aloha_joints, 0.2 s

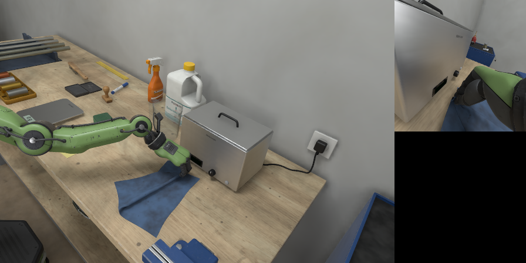R joints 46 42 45 -57 63, 615 -663 30, 35 -9 -93, 17 -97 16, 0, tips 15 39 126, 22 50 125, 4 49 127, -13 47 122. Torso joints 684. Camera 70 -1100 663, 66 49 -56, 65 -75 11
[0.808, 0.738, 0.786, -0.991, 1.103, 0.00, 0.015, 0.039, 0.126, 0.022, 0.050, 0.125, 0.004, 0.049, 0.127, -0.013, 0.047, 0.122, 0.684]

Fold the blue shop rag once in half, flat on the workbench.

[0.803, 0.736, 0.752, -0.948, 1.138, 0.00, 0.017, 0.060, 0.119, 0.020, 0.042, 0.122, 0.005, 0.042, 0.123, -0.013, 0.047, 0.122, 0.684]
